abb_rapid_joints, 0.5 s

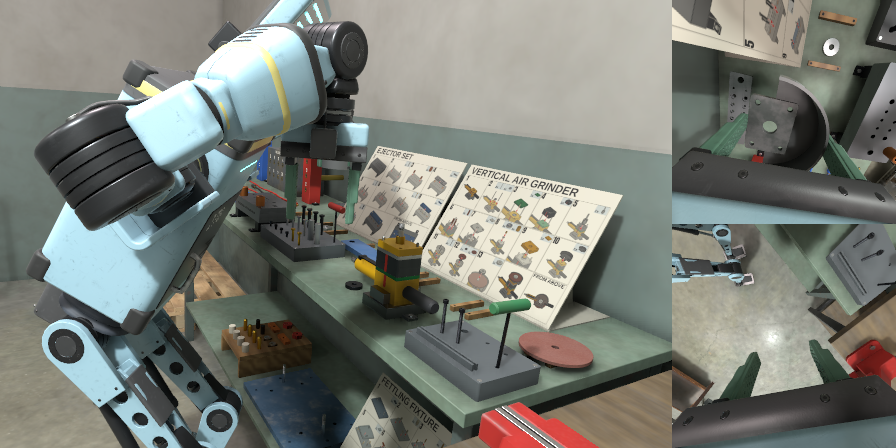R joints 157 78 -93 122 -64 115 -40, 344 -382 258, -1 -1 -100, 100 0 -1, 68. L joints 134 96 -79 84 -95 115 -76, 325 682 195, 0 1 -100, -89 -46 0, 96. Torso joints 388. Base. Camera 379 -1048 407, -2 97 -24, 100 3 7
T_ROB_R: MoveAbsJ [156.6,78.0,-93.2,121.8,-63.6,114.7,-40.5], vmax, fine, tool0;
T_ROB_R: g_MoveTo 68.3;
T_ROB_L: MoveAbsJ [133.7,96.0,-79.3,83.7,-95.2,115.4,-76.3], vmax, fine, tool0;
T_ROB_L: g_MoveTo 95.8;
Set_torso [387.9];
Set_base [0.0,0.0,0.0];

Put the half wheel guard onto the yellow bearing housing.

T_ROB_R: MoveAbsJ [156.3,78.2,-93.1,122.0,-63.8,114.6,-40.6], vmax, fine, tool0;
T_ROB_L: MoveAbsJ [122.0,92.7,-68.6,100.6,-85.3,114.9,-81.1], vmax, fine, tool0;
T_ROB_L: g_MoveTo 85.8;
Set_torso [389.2];
